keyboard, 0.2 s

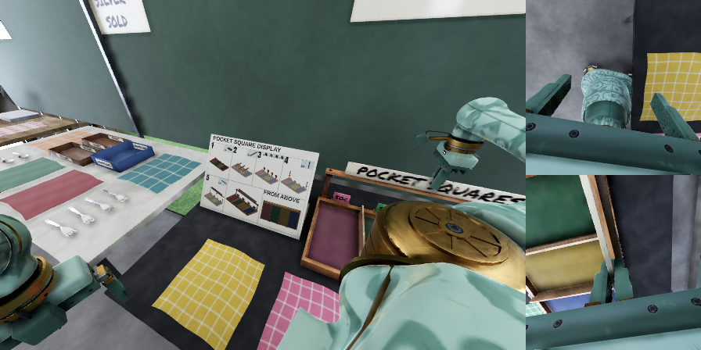R 540 344 440, 0 100 -1, 40 1 92, 6. L -304 375 97, 0 100 0, 64 0 77, 110. Base. Head -50 35. Camera 1336, 0 57 82, 100 0 0

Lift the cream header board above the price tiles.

R> f5 x6
